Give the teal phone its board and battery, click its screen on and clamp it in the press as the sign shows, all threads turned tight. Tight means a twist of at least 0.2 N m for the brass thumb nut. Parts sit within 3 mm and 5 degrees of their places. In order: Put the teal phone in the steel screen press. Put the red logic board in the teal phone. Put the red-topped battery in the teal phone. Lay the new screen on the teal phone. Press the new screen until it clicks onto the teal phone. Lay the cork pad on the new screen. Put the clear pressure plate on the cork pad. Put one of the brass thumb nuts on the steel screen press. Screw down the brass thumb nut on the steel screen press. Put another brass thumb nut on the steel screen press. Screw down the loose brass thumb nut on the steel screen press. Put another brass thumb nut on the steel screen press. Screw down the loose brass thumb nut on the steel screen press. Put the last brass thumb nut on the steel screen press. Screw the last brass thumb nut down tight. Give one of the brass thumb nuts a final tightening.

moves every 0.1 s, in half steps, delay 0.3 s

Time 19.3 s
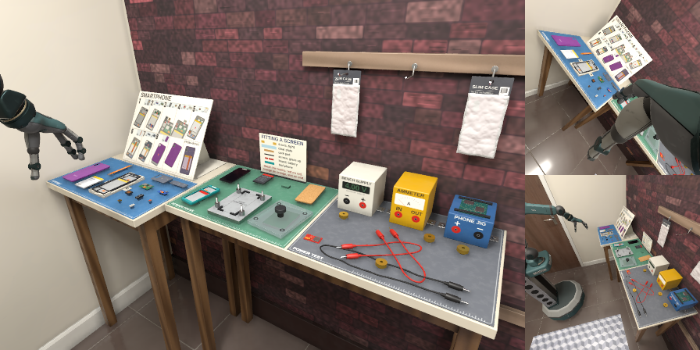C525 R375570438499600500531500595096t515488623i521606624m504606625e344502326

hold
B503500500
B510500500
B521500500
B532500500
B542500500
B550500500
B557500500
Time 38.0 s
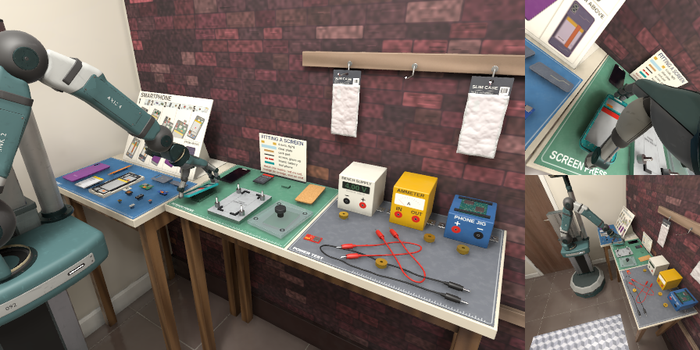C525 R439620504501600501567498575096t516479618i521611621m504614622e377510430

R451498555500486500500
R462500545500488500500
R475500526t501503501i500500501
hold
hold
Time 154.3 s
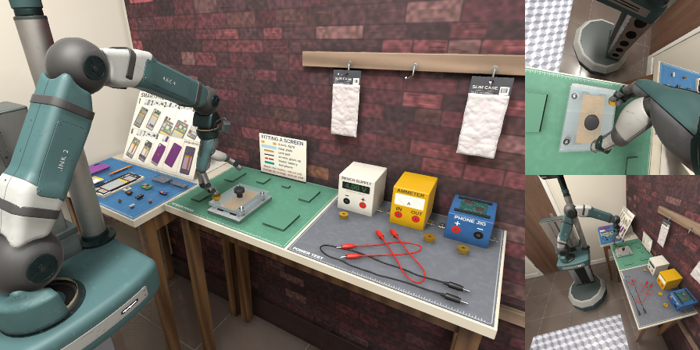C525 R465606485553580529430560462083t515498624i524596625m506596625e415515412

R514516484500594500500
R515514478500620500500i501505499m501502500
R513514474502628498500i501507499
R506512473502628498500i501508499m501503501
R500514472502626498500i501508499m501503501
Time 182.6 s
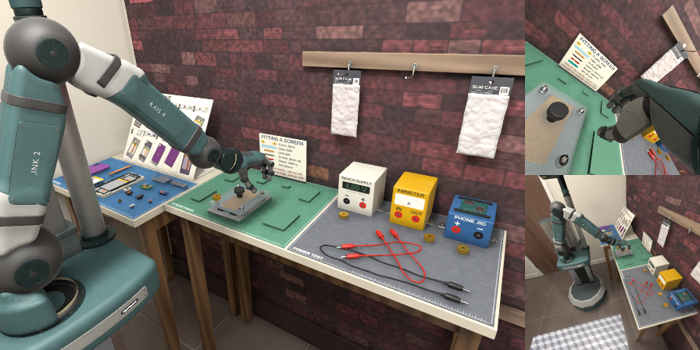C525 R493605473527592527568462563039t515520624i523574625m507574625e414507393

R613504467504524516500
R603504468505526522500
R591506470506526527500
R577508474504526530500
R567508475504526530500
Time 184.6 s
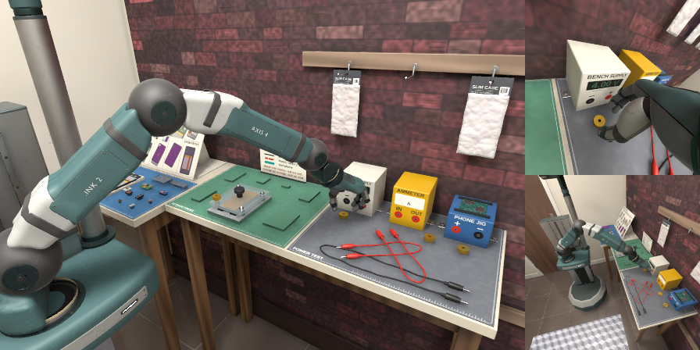C525 R548620462497595531600500508039t515520624i523574625m507574625e450532402

R493516505494492499500t500505500i500496500m500495500
R488508504490486497500
R484502502485480496500i500496500
R484502500481476496500t500503499i500499500
R486500500479472495500t501507499i500498500m500497499
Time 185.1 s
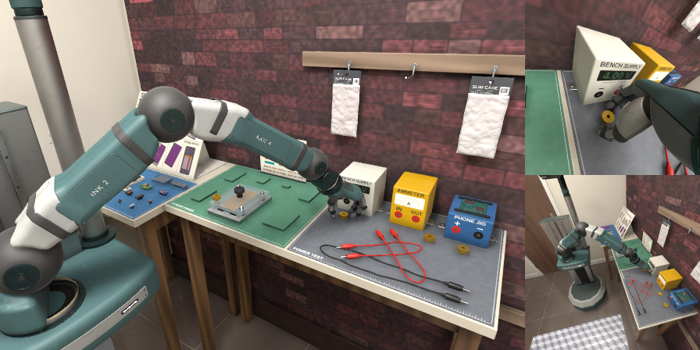C525 R548626464496596528599500513034t515522624i523572625m507572625e453536405

R488500502479472493500t500499500m500499500
R490500501481472492500
R490500501481472492500
R490500501483474494500t500499500
R494500501489484495500
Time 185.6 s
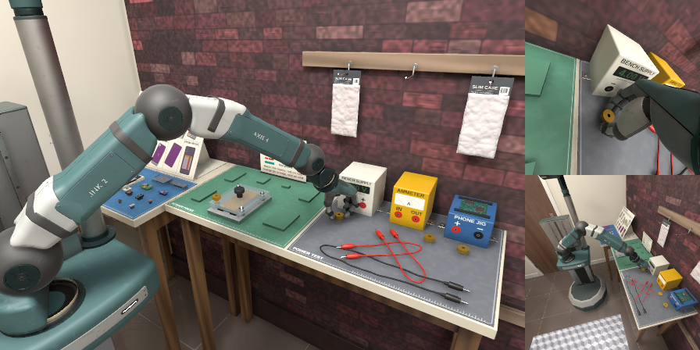C525 R544627463497599510593499536026t515527624i523569625m507568625e452535405

R498500500496494499500
hold
hold
hold
Rt500504500i500496500m500495500
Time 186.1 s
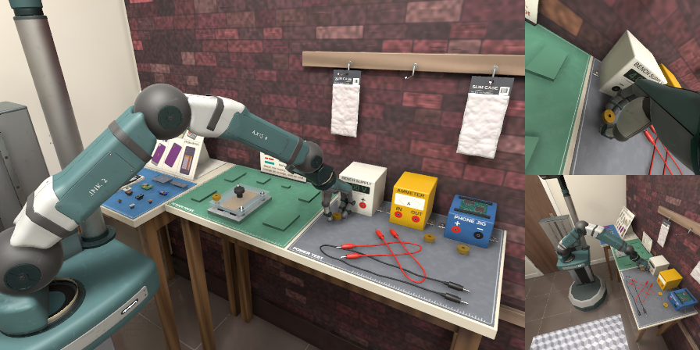C525 R543627463500600500587500550028t515525624i523569625m507569625e451535406

hold
Rt500504500i500496500m500494500
Rt500501500i500496500m500495500
Rt500499500i500498500m500499499
Rt500504499m500498499
Rt501510498i500499499m500497498
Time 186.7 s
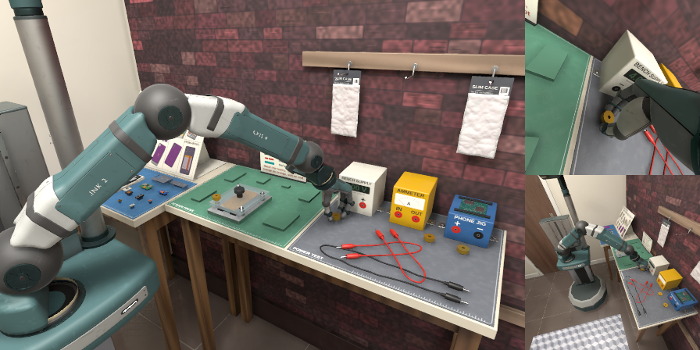C525 R543627463500600500587500550021t515528624i523565625m507564626e451535406

Rt501512497i500497499m499495498
hold
Ri499495499m500494498
hold
hold
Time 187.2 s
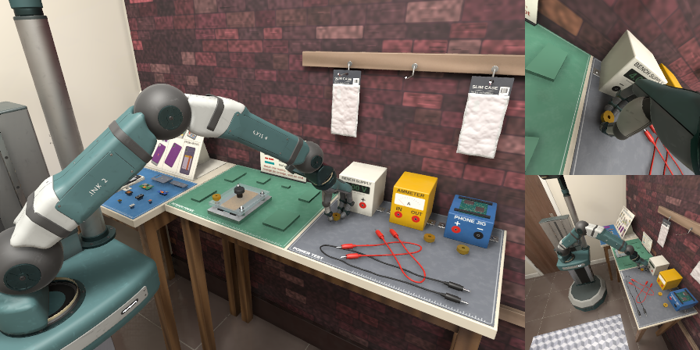C525 R543627463500600500587500549019t515529624i524564625m507563625e451535406

R500468500
R498436500
R490414503501498496500
R481414507503496494500
R456432518510494485500
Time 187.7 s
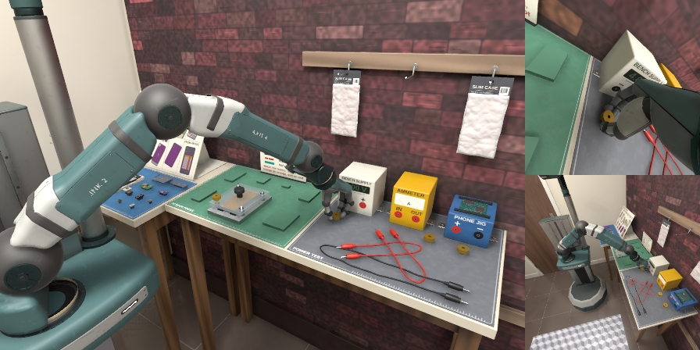C525 R543623463500600500587500549019t515529624i524564625m507563625e449533405

R429456530517490476500
R410476538518486471500
R405490541519484473500
R399498546512484482500
R395500548505482495500
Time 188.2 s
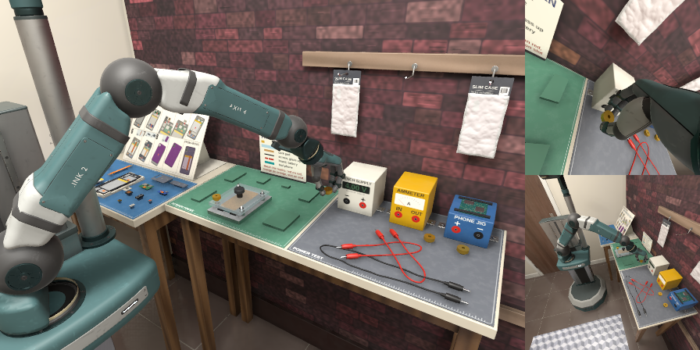C525 R535607467511599507584487553019t515529624i524564625m507563625e439522402

R398502552493482509500
R404506553484482518500
R414508550479482523500
R425512544479486523500
R450524531481490521500
